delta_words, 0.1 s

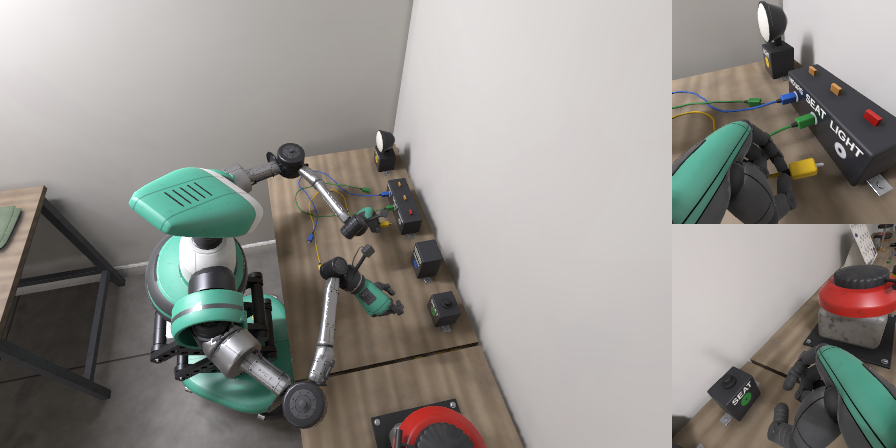R 168 1013 464, 63 70 32, 45 0 -89, 7, tips 18 31 106, 18 63 108, 6 44 74, -10 40 66, -22 39 60. L 151 1149 814, 53 85 6, 11 0 -99, 0, tips 17 -38 106, 19 -53 108, 7 -45 62, -10 -43 56, -22 -42 51. Base. Camera 1185, 0 81 58, 100 0 0

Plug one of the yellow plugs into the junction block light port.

R up 1 tipaway 0 open 1t500500500i500500500m500500500r500500500l500499499 L right 9 down 6 away 4 tipnear 1 ccw 5 tipleft 4 open 1t502486493i503513492m500501500r500500500l500500500 B500500500
